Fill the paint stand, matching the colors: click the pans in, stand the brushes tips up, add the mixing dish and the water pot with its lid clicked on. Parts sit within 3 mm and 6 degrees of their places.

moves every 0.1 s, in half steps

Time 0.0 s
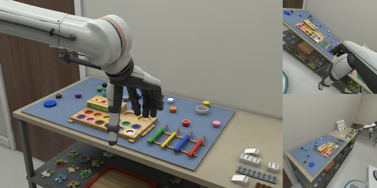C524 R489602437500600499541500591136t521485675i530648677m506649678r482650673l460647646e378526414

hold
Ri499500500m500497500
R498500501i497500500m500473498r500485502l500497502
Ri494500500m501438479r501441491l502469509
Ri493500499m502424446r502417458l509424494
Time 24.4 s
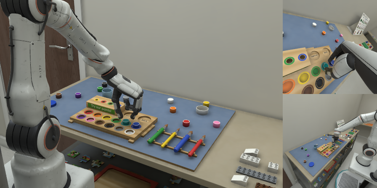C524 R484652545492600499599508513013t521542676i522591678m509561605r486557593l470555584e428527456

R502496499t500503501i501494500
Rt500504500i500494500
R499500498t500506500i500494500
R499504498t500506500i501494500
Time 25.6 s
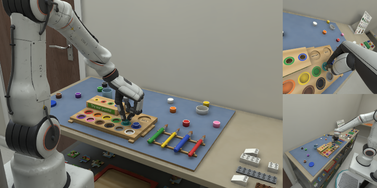C524 R485654545491600500599509513000t521553677i523576677m509562605r486557593l470555584e428527458

R499532496i499504501
R497532497i499505502
Rt501503499
Ri499504501
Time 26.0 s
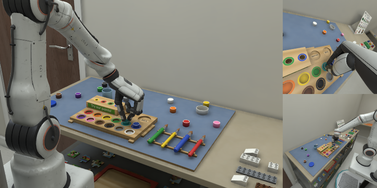C524 R485654545491600500599509513000t521551677i523575677m509562605r486557593l470555584e429527458

Rt501508498i500499499m500500498r500500498l500501499
R495528497m500500497r500500497l501501498
R496508499t501502499i499504500m500500498r500500498
R493486506t501491500i499514501m500500501r500500501l500500501
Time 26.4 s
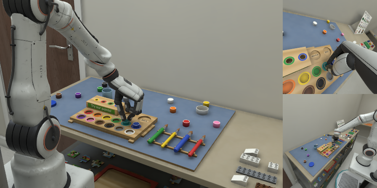C524 R484654545491600499599509513000t521554676i523579677m509562603r486557591l470556583e428527458

R486470525t501482500i498520501m500500503r500500503
R482462545t500483501
R473468566499498498500
R464474585499494498500
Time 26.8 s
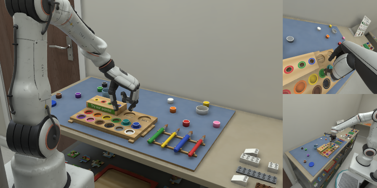C524 R479647557492600499599508514023t521535677i521597678m509562606r486557594l469556584e428528461

R461478595499494498500i500501500
R461484595501494498500
R460488593502492499500
R460490593502492499500
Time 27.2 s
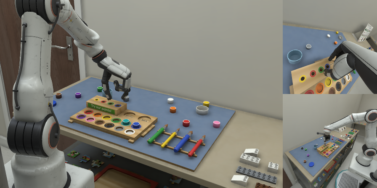C524 R471644578494600498598506519024t521535677i522598678m509562606r486557594l469556584e429531475

R461492595503492497500
R462496592503490497500
R460498593503490497500
R461500595503492497500
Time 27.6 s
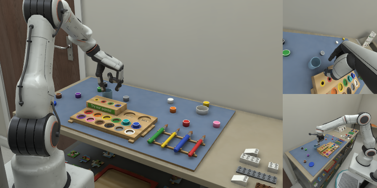C524 R462643599497600498597503525024t521535677i522598678m509562606r486557594l469556584e427538490

R460502593504492499500
R462504592504492499500
R462506592503492497500
R462512592503492497500
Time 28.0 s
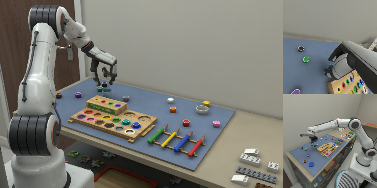C524 R453644621499600498595501531024t521535677i522598678m509562606r486557594l469556584e424550505

R464518590504494499500
R465522587504496499500
R471526571
R483526549
